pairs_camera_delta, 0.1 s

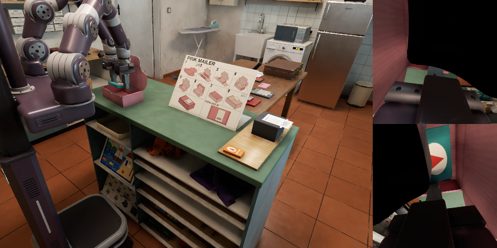R -333 -211 1236, -4 88 48, 68 -32 65, 0. L -424 -255 1305, -5 86 50, -69 34 -64, 0. Base. Camera 551, 4 -87 -50

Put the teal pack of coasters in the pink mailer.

R: position x=-2 y=+36 z=+27 rotation rx=+1.2 ry=+0.0 rz=+0.3 | L: position x=+2 y=+39 z=+24 rotation rx=+0.1 ry=-0.1 rz=-0.6 | base forward=+0 left=+0 turn_left=+0.0
